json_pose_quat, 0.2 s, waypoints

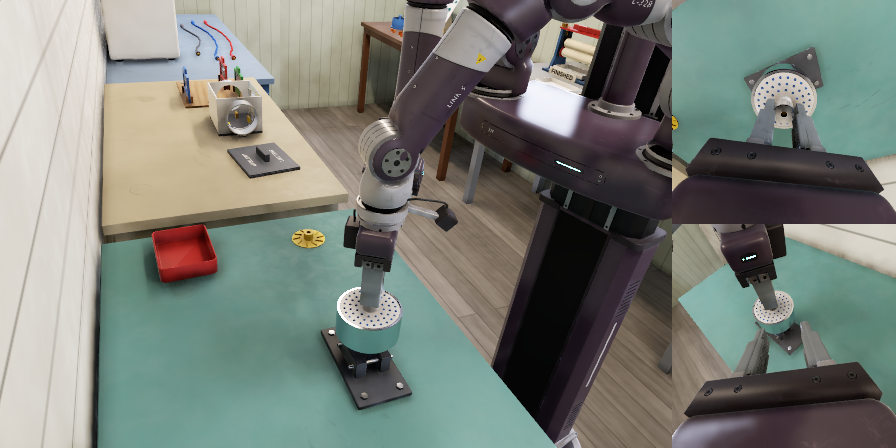R 413 -66 197, 64 52 -57, 63 -77 1, 46. L 488 29 151, -1 0 -100, 69 72 0, 27. Base. Camera 863 479 620, -48 -71 -52, -85 53 6
{"right": {"position": [0.413, -0.066, 0.197], "rotation": [0.152, -0.835, -0.300, -0.437], "gripper": 0.046}, "left": {"position": [0.488, 0.029, 0.151], "rotation": [0.003, -0.374, -0.927, 0.001], "gripper": 0.027}, "base": [0.000, 0.000, 0.000]}

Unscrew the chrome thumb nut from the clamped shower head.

{"right": {"rotation": [0.152, -0.835, -0.300, -0.436]}, "left": {"position": [0.488, 0.030, 0.151], "rotation": [0.003, -0.143, -0.990, -0.003], "gripper": 0.001}}
